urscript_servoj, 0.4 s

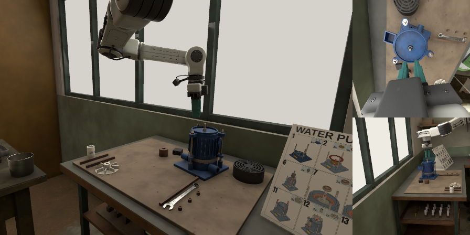R joints -90 81 102 120 -78 -80 21, 643 154 237, 5 -7 -100, -79 -61 0, 18. Torso joints 567. Base. Camera 114 -444 378, 57 80 -20, 82 -58 4
servoj([-1.5626, 1.4115, 1.7829, 2.0881, -1.3575, -1.3911, 0.3676])
rq_move(206)
set_torso([0.567])
set_base([0.000, 0.000, 0.0000])

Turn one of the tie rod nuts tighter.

servoj([-1.6088, 1.3780, 1.8792, 2.3687, -1.0902, -1.4081, 0.1066])
set_base([0.000, 0.000, 0.0001])
